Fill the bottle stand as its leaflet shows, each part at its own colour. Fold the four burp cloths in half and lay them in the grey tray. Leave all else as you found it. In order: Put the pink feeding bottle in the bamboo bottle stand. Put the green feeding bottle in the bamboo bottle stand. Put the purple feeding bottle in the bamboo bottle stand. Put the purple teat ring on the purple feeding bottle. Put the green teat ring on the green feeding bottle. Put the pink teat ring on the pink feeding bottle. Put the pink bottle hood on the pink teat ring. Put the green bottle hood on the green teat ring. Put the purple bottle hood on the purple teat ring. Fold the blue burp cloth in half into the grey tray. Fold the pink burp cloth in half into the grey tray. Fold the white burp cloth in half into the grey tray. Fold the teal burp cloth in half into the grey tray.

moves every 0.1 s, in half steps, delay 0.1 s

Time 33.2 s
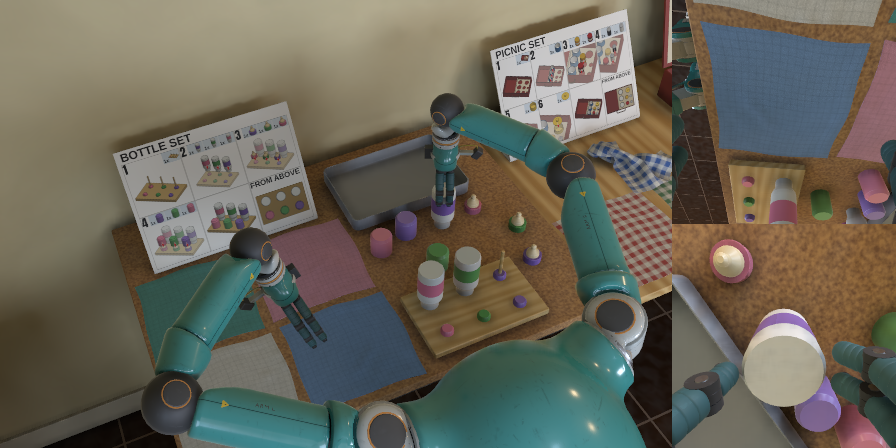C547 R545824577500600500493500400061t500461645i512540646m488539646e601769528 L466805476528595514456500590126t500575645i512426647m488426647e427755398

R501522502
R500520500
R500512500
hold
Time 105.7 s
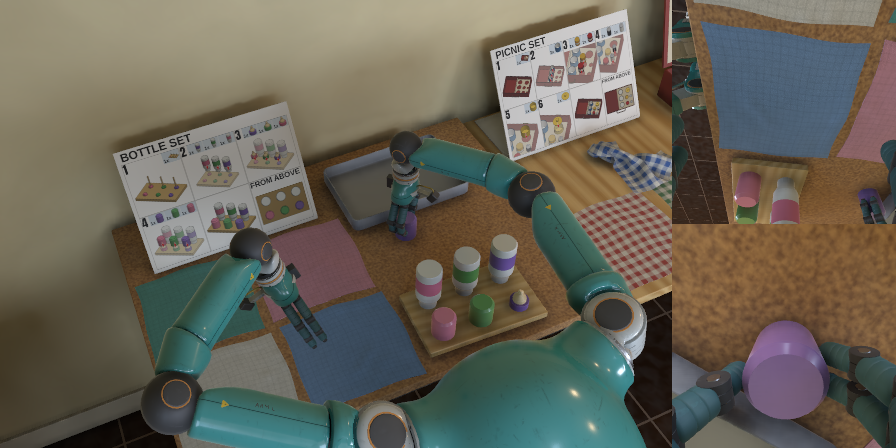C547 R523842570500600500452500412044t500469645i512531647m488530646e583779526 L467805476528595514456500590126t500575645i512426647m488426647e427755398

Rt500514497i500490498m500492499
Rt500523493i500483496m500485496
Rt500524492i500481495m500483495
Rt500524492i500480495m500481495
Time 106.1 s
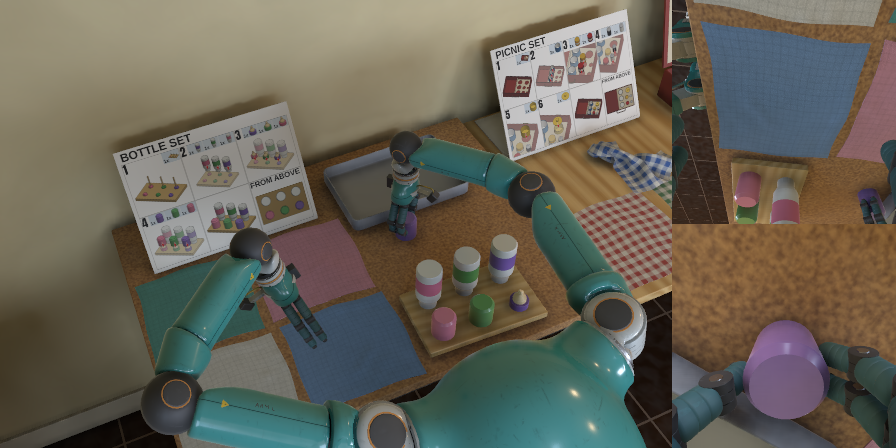C547 R523842570500600500452500412041t500471645i512530646m488529646e583779526 L467805476528595514456500590126t500575645i512426647m488426647e427755398

hold
hold
R500480500
R500456500
R502436499
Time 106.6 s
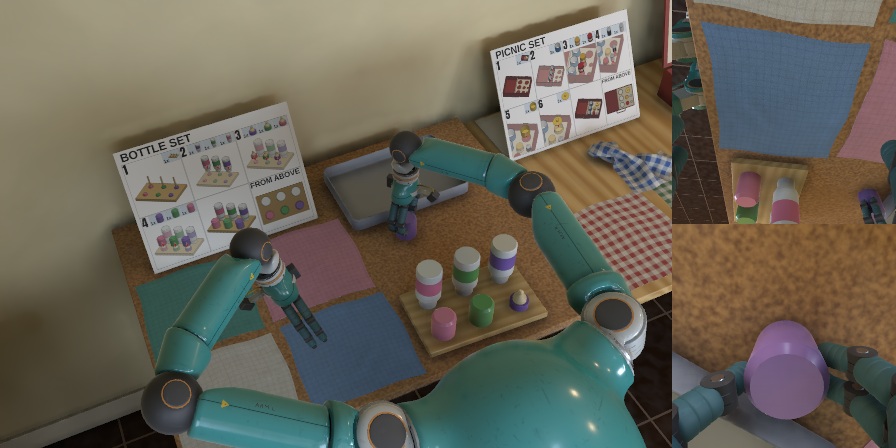C547 R523841570500600500452500412040t500472645i512529646m488528646e583778526 L467805476528595514456500590126t500575645i512426647m488426647e427755398

R506430495
R519430481
R535438464
R548444453
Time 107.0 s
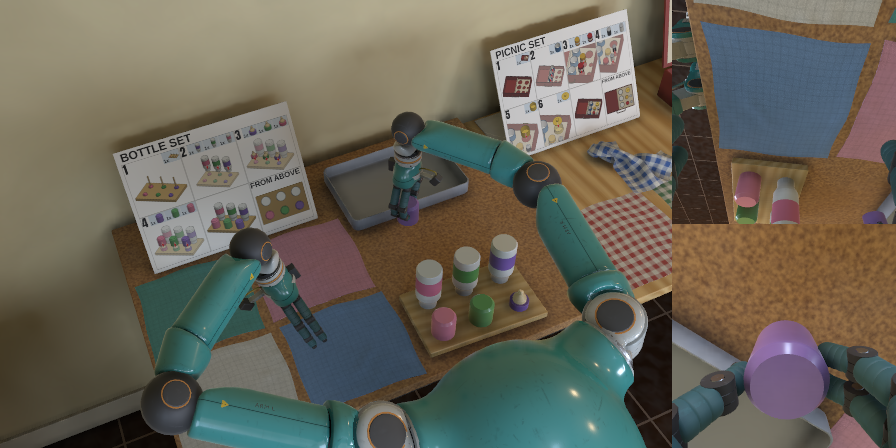C547 R525826568500600500452500412040t500472645i512529646m488528646e586771525 L466805476528595514456500590126t500575645i512426647m488426647e427755398

R550446449
R550448449
R550448449e568464492
R552448448e562462489
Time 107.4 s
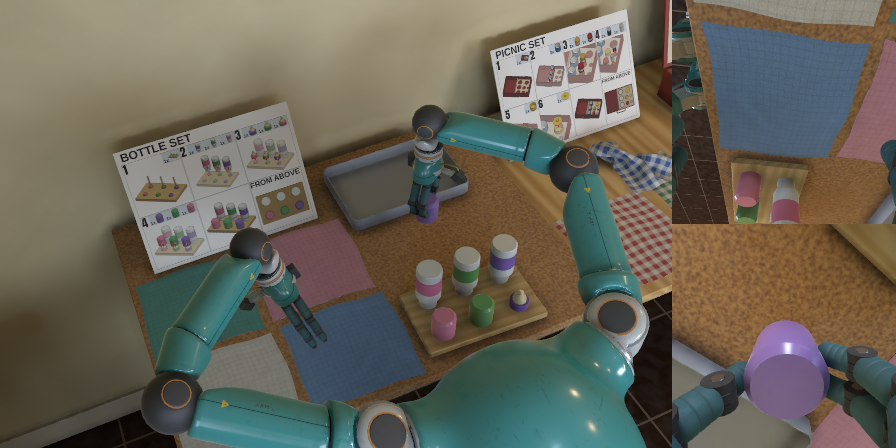C547 R535814557500600501452500412040t500472645i512529646m488528646e603763526 L467805476528595514456500590126t500575645i512426647m488426647e427755398

R552450448
R555462445
R556476442
R558490438499500498500
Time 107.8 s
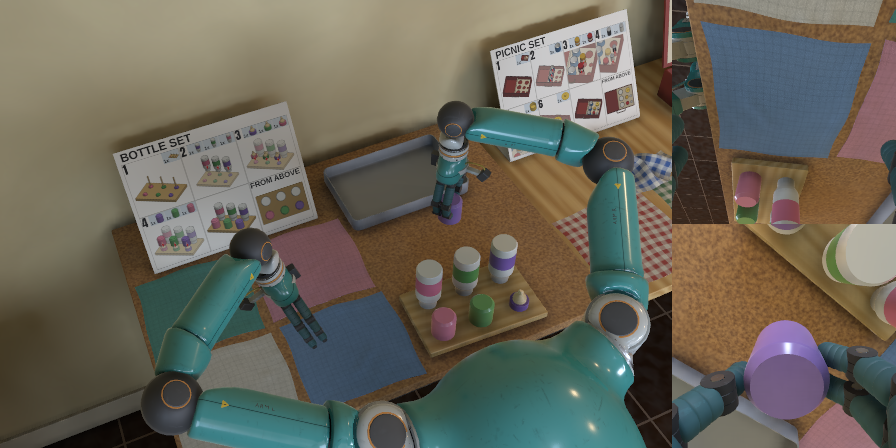C547 R547804546499600500452500412040t500472645i512529646m488528646e618756523 L467805476528595514456500590126t500575645i512426647m488426647e427755398

R562498437
R562500437
R561500435
R561500435
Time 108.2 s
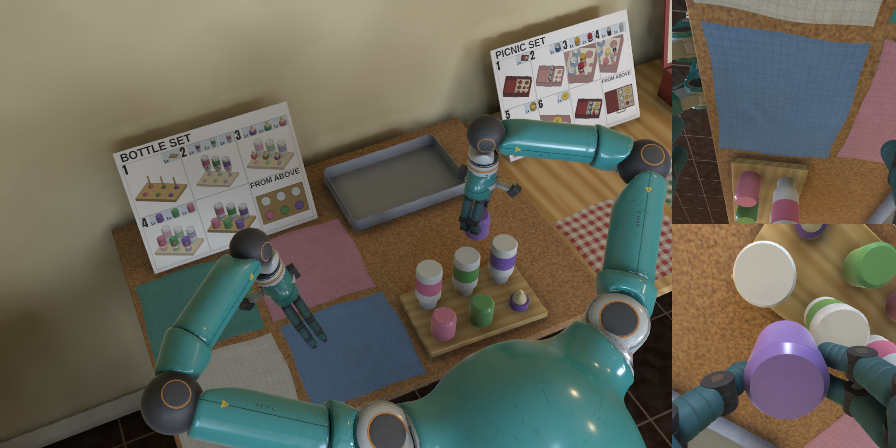C547 R560803532500600501452501412040t500472645i512529646m488528646e633755519 L467805476528595514456500590126t500575645i512426647m488426647e427755398

R561500435
R562500437
R558502438e559496461
R547518451
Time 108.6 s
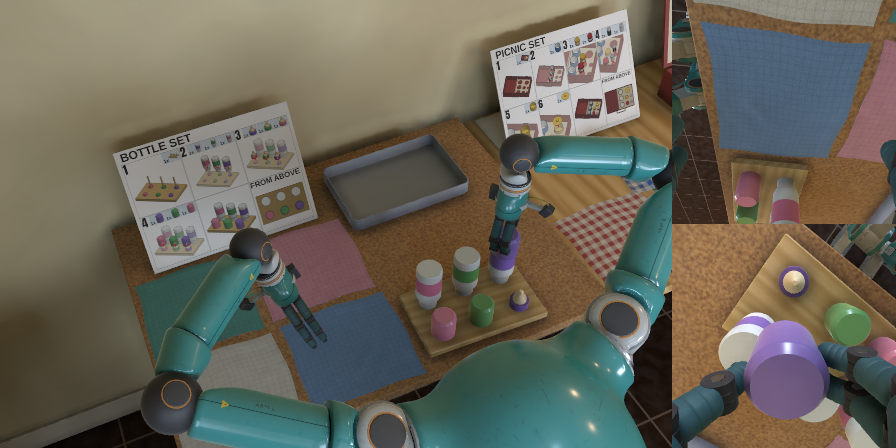C547 R573803517500600501452500412040t500472645i512529646m488528646e647756512 L467805476528595514456500590126t500575645i512426647m488426647e427755398

R530536467
R514550484
R504556495
R501552502
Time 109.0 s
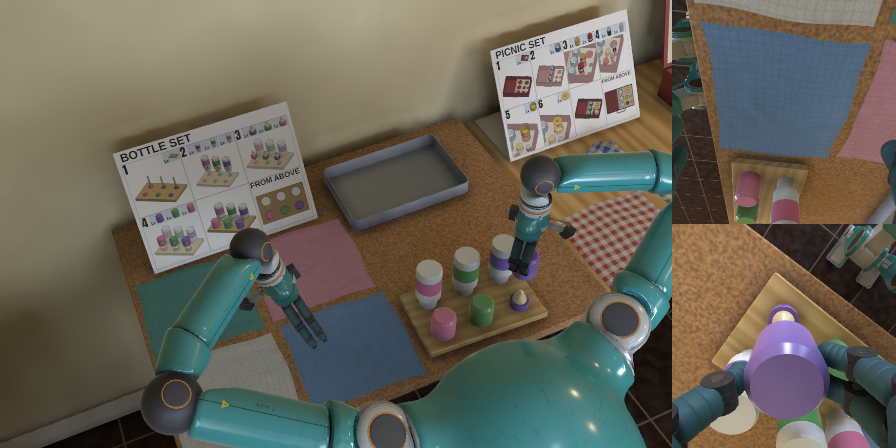C547 R581810509500600500452500412040t500472645i512529646m488528646e655757507 L467805476528595514456500590126t500575645i512426647m488426647e427755398

R500540500
R500522500
hold
hold
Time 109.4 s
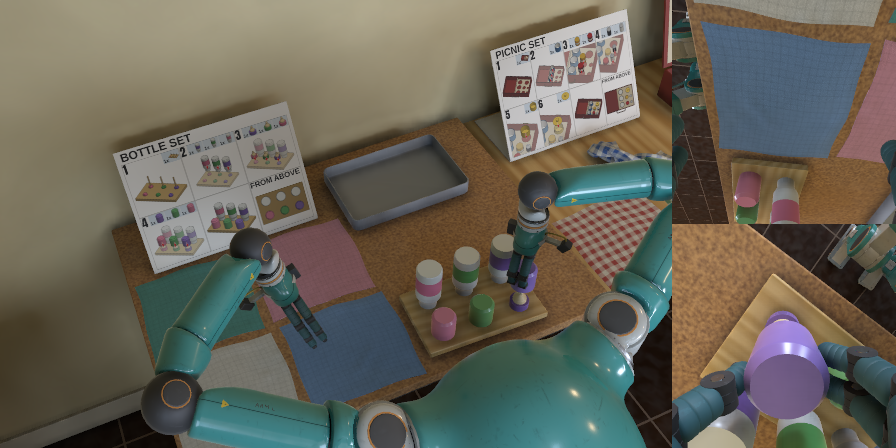C547 R581818509500600500452500412040t500472645i512529646m488528646e655760508 L467805476528595514456500590126t500575645i512426647m488426647e427755398

hold
R499516503
R500534504
R499542503
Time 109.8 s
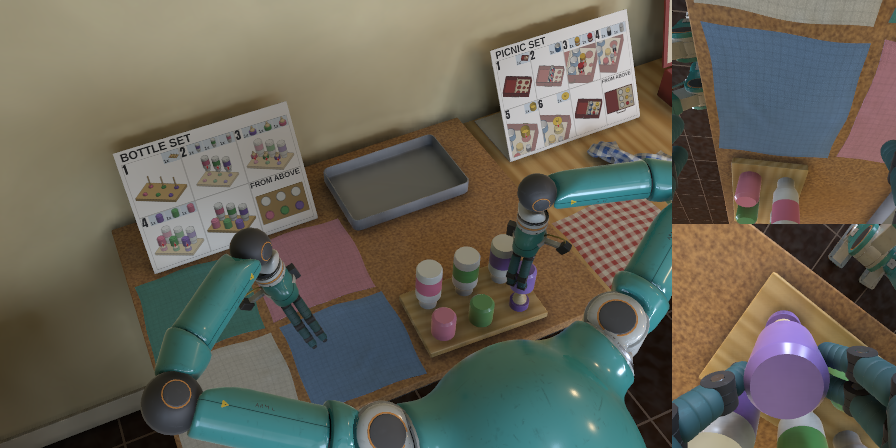C547 R581821509500600500452500412040t500472645i512529646m488528646e655760508 L467804476528595514456500590126t500575645i512426647m488426647e427755398

R499542503
R501540502
R500534500
R500528500
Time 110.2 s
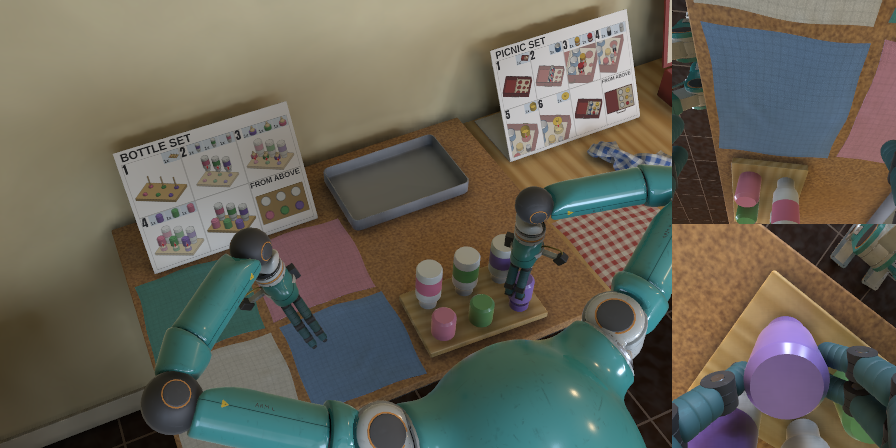C547 R581830510500600500452500412040t500472645i512529646m488528646e655763509 L467805476528595514456500590126t500575645i512426647m488426647e427755398

R500522500
R500516500
R500512500
hold
